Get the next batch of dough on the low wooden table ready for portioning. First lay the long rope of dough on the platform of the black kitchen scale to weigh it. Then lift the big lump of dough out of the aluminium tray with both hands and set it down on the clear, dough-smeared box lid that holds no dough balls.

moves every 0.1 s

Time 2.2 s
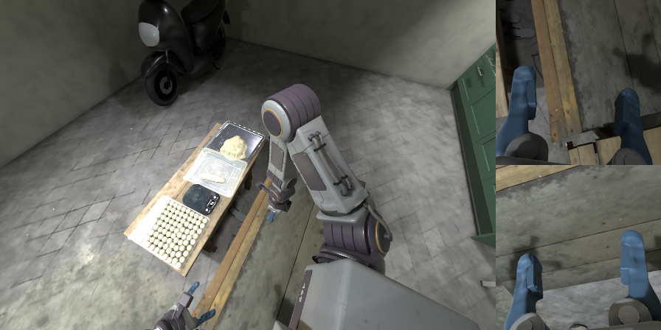C557 R526669306500600500546500589072e519554314 L467663237549575544564503423072e437571177

hold
B500499496
B501497485
B503494470
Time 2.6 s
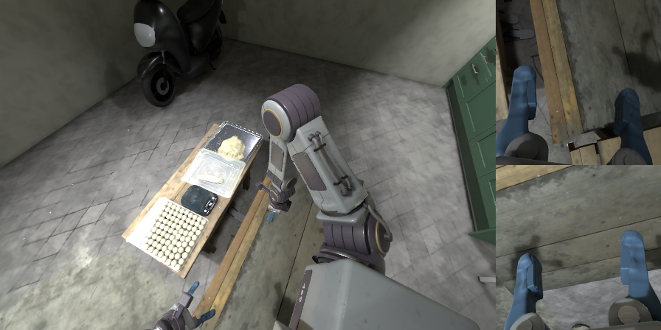C557 R526669306500600500546500589072e518554313 L467663236549575544564503423072e438571176

B505492456
B506489444
B506487434
B506486427
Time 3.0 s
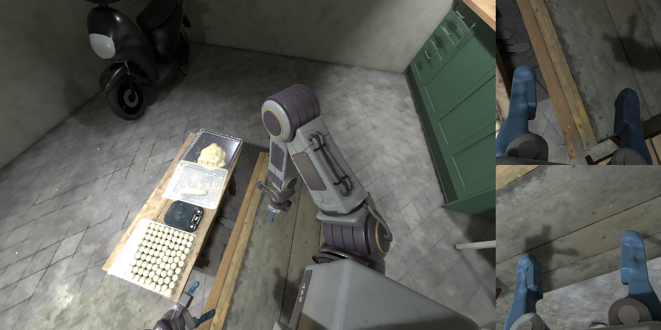C557 R526669306500600500546500589072e516554312 L467663237549575544564503423072e439571174

B507485424
B507485425
B506486429
B506487436
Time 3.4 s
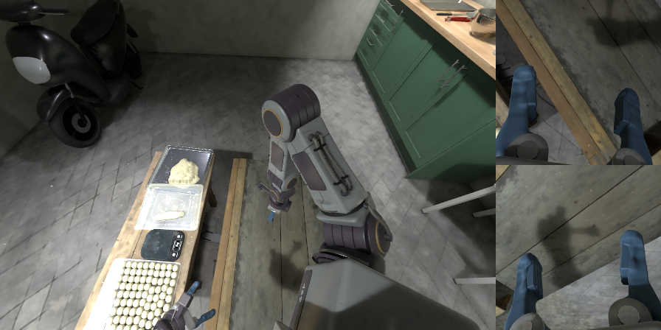C557 R526669306500600500546500589072e517554312 L467663237549575544564503423072e438571174

B505489445
B504492457
B503495471
B501498486
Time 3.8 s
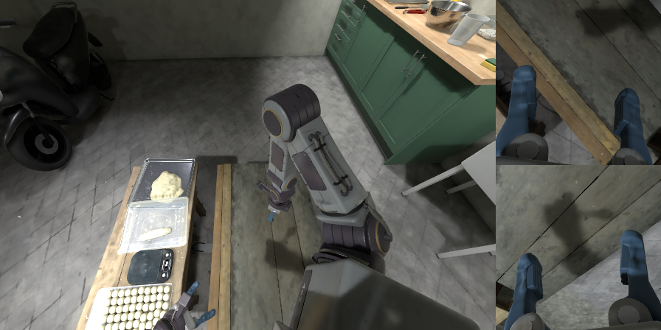C557 R526669306500600500546500589072e518554313 L467663237549575544564503423072e438571176

B501499491
B503498483
B506496468
B509494453
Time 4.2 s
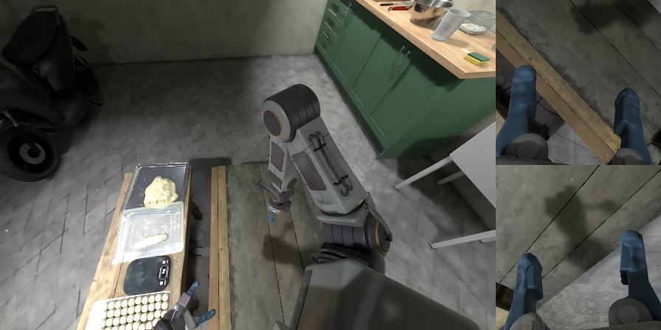C557 R526669306500600500546500589072e517554313 L467663236549575544564503423072e438571175

B511493441
B512492432
B513491427
B513490425
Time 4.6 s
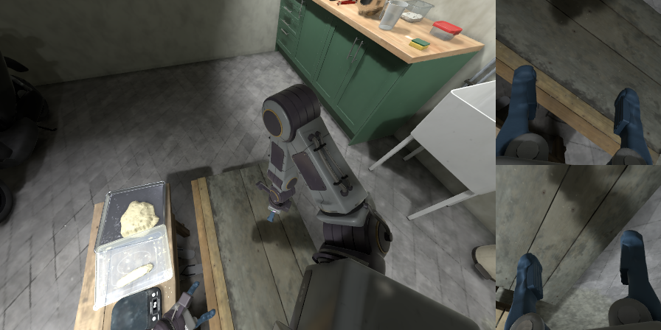C557 R526669306500600500546500589072e517554312 L467663237549575544564503423072e439571174

B513490426
B512491431
B511493439
B509494449
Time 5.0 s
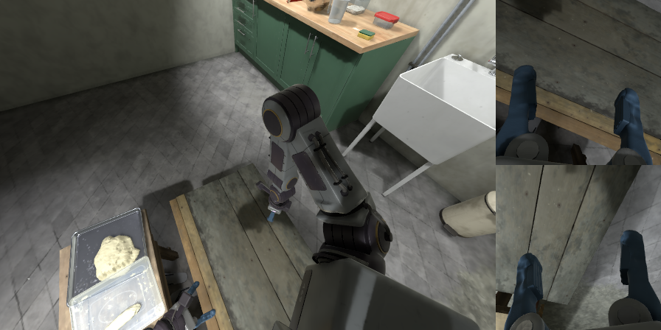C557 R526669306500600500546500589072e517554313 L467663237549575544564503423072e439571175

B507496462
B504497477
B502499490
B502500489
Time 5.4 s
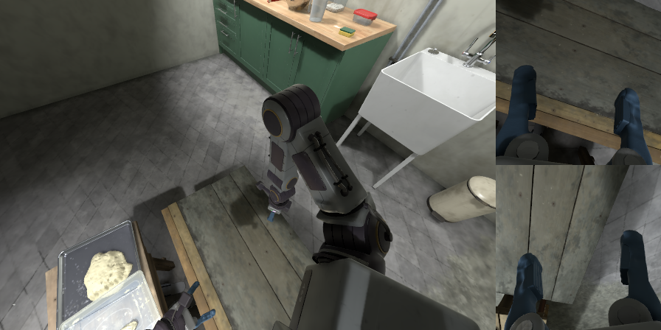C557 R526669306500600500546500589072e519554314 L467663237549575544564503423072e438571177

B505500478
B508499462
B511499448
B514499437
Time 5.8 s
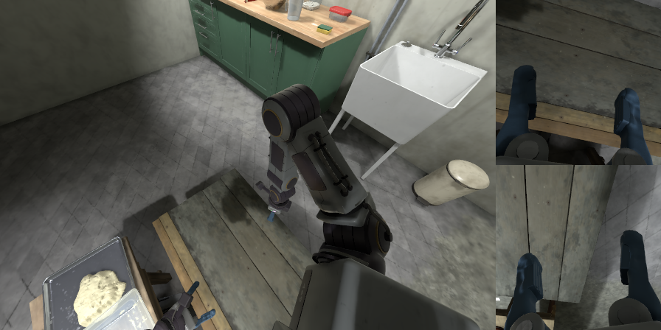C557 R526669306500600500546500589072e517554313 L467663237549575544564503423072e439571175

B516499430
B516498426
B516498425
B516498427
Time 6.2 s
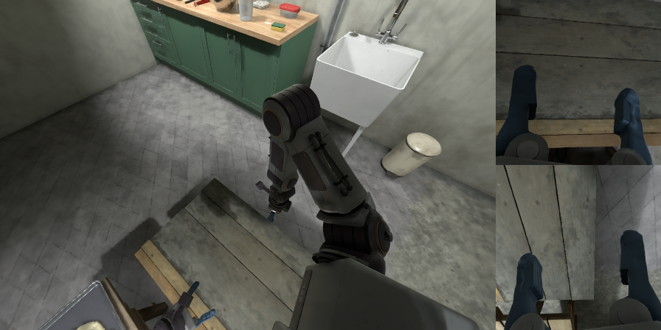C557 R526669306500600500546500589072e517554313 L467663237549575544564503423072e439571174

B514499433
B512499442
B510499453
B507499467
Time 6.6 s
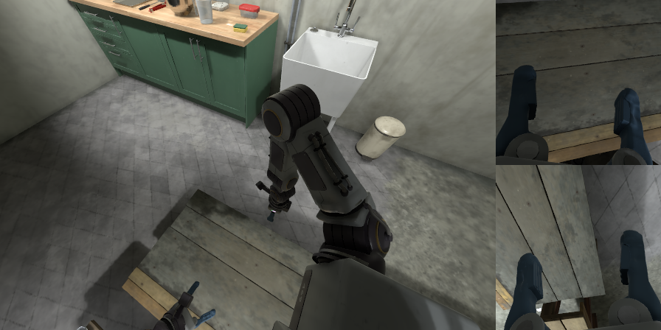C557 R526669306500600500546500589072e518554313 L467663237549575544564503423072e438571176

B504500482
B502501491
B503502486
B505503472
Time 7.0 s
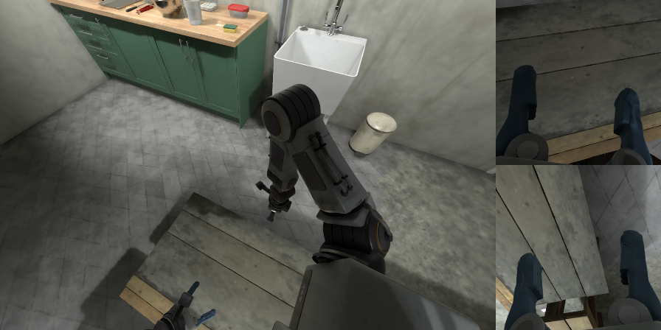C557 R526669306500600500546500589072e518554314 L467663236549575544564503423072e438571176

B509504457
B511505444
B513506434
B515506428
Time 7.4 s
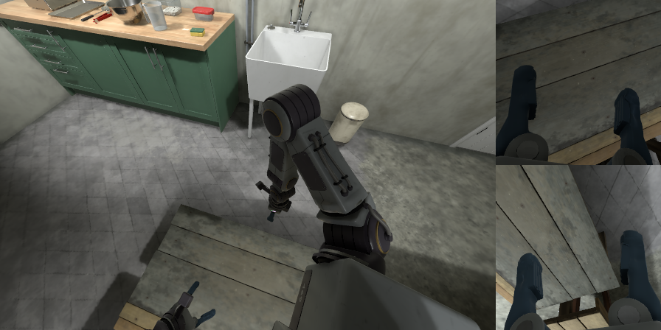C557 R526669306500600500546500589072e517554313 L467663237549575544564503423072e439571175

B516506425
B515506426
B514506430
B512506437
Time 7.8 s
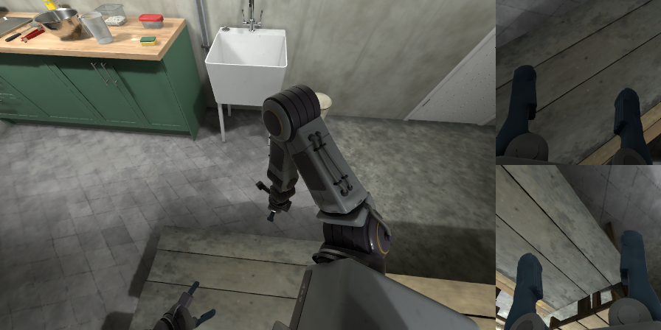C557 R526669306500600500546500589072e517554313 L467663237549575544564503423072e439571175

B510505447
B508504460
B505502476
B502501489
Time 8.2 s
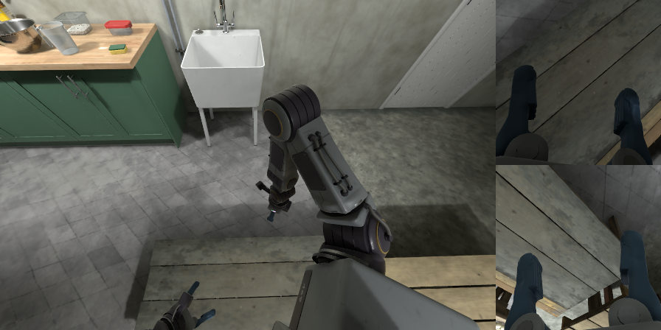C557 R526669306500600500546500589072e519554313 L467663237549575544564503423072e438571177

B501502490
B503504479
B505507463
B507509449
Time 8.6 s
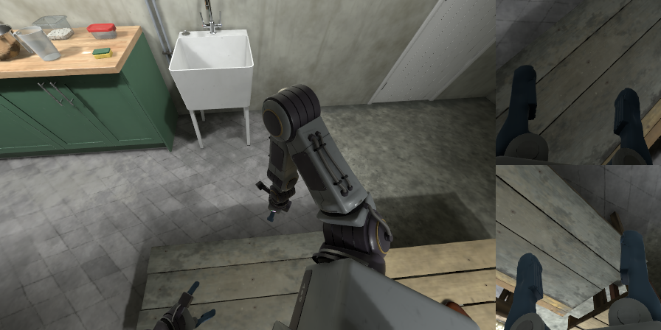C557 R526669306500600500546500589072e519554314 L467663236549575544564503423072e437571177

B508511438
B509512431
B509513426
B510513425
